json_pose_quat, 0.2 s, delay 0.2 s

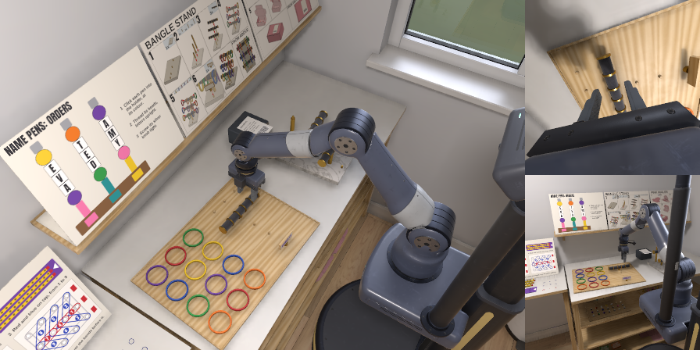R 609 82 899, 1 0 -100, -100 6 -1, 45. Base. Camera 90 815 2078, 34 -54 -77, -85 -53 0
{"arm": {"position": [0.609, 0.082, 0.899], "rotation": [0.004, -0.685, 0.729, -0.001], "gripper": 0.045}, "base": [0.000, 0.000, 0.000]}

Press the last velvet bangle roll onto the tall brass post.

{"arm": {"position": [0.614, 0.118, 0.875], "rotation": [0.004, -0.685, 0.728, 0.000]}}
